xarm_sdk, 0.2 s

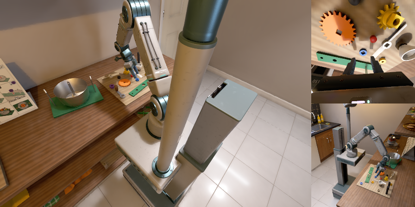R 493 -203 62, -31 -21 -93, 56 -83 0, 45. Base. Camera -166 336 678, 43 -52 -74, -72 -69 6
arm.set_servo_cartesian([493.4, -202.8, 62.4, -180.0, 22.0, 34.2])
arm.set_gripper_position(347)
base.move(0.0, 0.0, 0.0)

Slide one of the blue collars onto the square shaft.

arm.set_servo_cartesian([493.0, -203.7, 57.4, -180.4, 21.7, 34.1])
base.move(0.2, 0.0, 0.0)
